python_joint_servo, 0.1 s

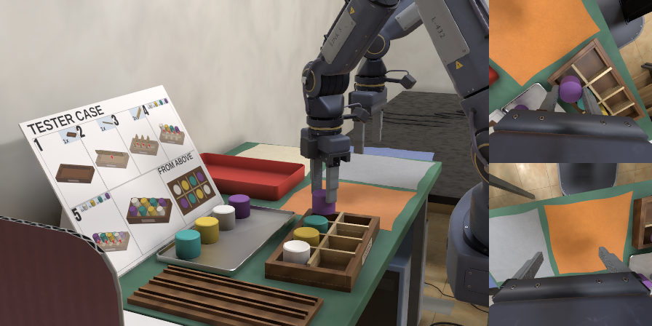R joints -10 24 1 111 -26 52 28, 412 -170 129, 0 0 -100, 0 100 0, 110. L joints -32 38 -13 108 -15 44 86, 416 74 84, -1 0 -100, -80 59 1, 45. Torso joints 494. Base. Camera -7 1102 472, 48 -83 -28, -87 -50 -2
right.servo_j([-0.176, 0.411, 0.015, 1.941, -0.449, 0.910, 0.490])
right.gripper.move(0.110)
left.servo_j([-0.557, 0.657, -0.235, 1.884, -0.266, 0.764, 1.501])
left.gripper.move(0.045)
torso.move(0.494)
base.move(0.000, 0.000, 0.000)

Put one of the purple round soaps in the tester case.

left.servo_j([-0.547, 0.693, -0.238, 1.896, -0.268, 0.712, 1.504])
left.gripper.move(0.039)
